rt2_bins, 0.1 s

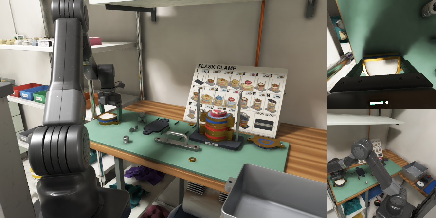R 621 128 25, -1 0 -100, -33 -94 0, 98. Base. Camera -401 -358 448, 92 20 -33, 20 -98 -2

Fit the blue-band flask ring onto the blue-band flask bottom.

0 128 128 128 128 129 128 56 128 128 128
